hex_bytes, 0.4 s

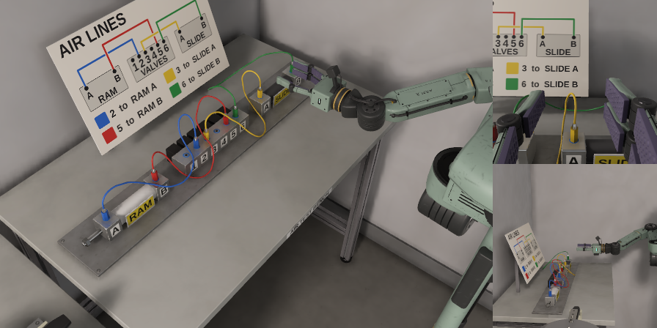R 120 875 1167, -77 0 63, 63 0 77, 60. Base. Camera 1879, 0 72 69, 100 0 0

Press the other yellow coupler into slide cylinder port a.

done
